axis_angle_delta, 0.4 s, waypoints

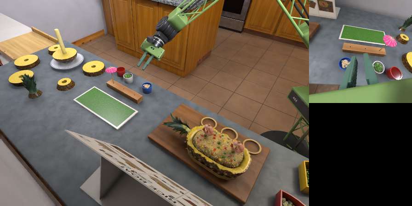R 1032 -122 116, 58 57 -57, 81 -46 36, 19. Base. Camera 996 692 650, -3 -73 -69, -100 5 -1

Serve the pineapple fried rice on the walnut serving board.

position: 6.2 -0.7 -1.5; rotation: 0.39 0.11 -0.91 29.1
base: 0.0 0.0 0.0
